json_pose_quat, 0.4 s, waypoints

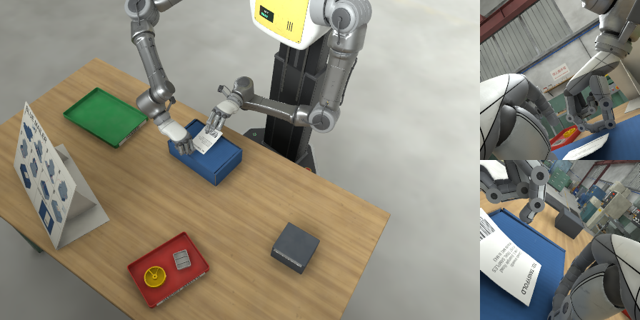R 589 -13 881, 0 27 -96, 2 96 27, 0, tips 19 46 118, 20 56 120, 7 48 69, -11 46 62. L 482 -2 916, 74 7 -67, -64 -23 -73, 34, tips 14 -14 121, 17 -81 124, 7 -47 80, -11 -44 71. Base. Camera 1149 687 2052, -46 -37 -81, -66 75 4
{"right": {"position": [0.589, -0.013, 0.881], "rotation": [0.000, 0.009, 0.991, 0.137], "gripper": 0.000, "thumb": [0.019, 0.046, 0.118], "index": [0.020, 0.056, 0.120], "middle": [0.007, 0.048, 0.069], "ring": [-0.011, 0.046, 0.062]}, "left": {"position": [0.482, -0.002, 0.916], "rotation": [0.276, -0.727, 0.556, -0.295], "gripper": 0.034, "thumb": [0.014, -0.014, 0.121], "index": [0.017, -0.081, 0.124], "middle": [0.007, -0.047, 0.080], "ring": [-0.011, -0.044, 0.071]}, "base": [0.000, 0.000, 0.000]}

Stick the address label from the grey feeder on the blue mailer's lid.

{"right": {"position": [0.589, -0.014, 0.878], "rotation": [0.001, 0.007, 0.990, 0.139], "thumb": [0.018, 0.039, 0.120], "index": [0.022, 0.059, 0.122], "middle": [0.007, 0.050, 0.065], "ring": [-0.011, 0.047, 0.058]}, "left": {"position": [0.464, 0.004, 0.922], "rotation": [0.279, -0.725, 0.557, -0.295], "gripper": 0.039, "thumb": [0.014, -0.010, 0.121], "index": [0.016, -0.080, 0.124], "middle": [0.007, -0.048, 0.079]}}
